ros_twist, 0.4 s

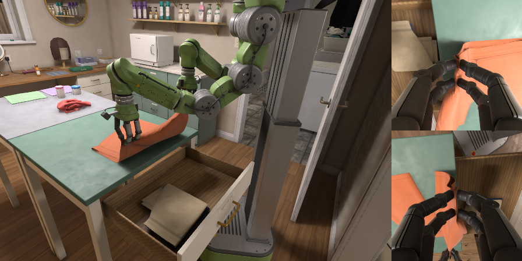R 329 75 302, 3 10 -99, -85 53 2, 0, tips 18 -10 146, 18 6 147, -18 7 147, -18 -9 147. L 513 308 247, 0 0 -100, 83 -55 0, 0, tips 19 8 146, 18 -6 147, -18 -8 146, -18 7 147. Base. Camera 212 992 653, 6 -89 -45, -99 -9 5

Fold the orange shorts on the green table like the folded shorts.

right_twist: {linear: {x: 0.120, y: -0.060, z: 0.037}, angular: {x: 0.13, y: 0.00, z: 0.05}}
right_gripper: {position: 0.000}
right_thumb: {thumb_x: 0.000, thumb_y: 0.000, thumb_z: 0.000}
right_index: {index_x: 0.000, index_y: 0.000, index_z: 0.000}
right_middle: {middle_x: 0.000, middle_y: 0.000, middle_z: 0.000}
right_ring: {ring_x: 0.000, ring_y: 0.000, ring_z: 0.000}
left_twist: {linear: {x: 0.062, y: -0.035, z: 0.017}, angular: {x: 0.00, y: 0.00, z: 0.10}}
left_gripper: {position: 0.000}
left_thumb: {thumb_x: 0.000, thumb_y: 0.000, thumb_z: 0.000}
left_index: {index_x: 0.000, index_y: 0.000, index_z: 0.000}
left_middle: {middle_x: 0.000, middle_y: 0.000, middle_z: 0.000}
left_ring: {ring_x: 0.000, ring_y: 0.000, ring_z: 0.000}
cmd_vel: {linear: {x: 0.000, y: 0.000}, angular: {z: 0.000}}
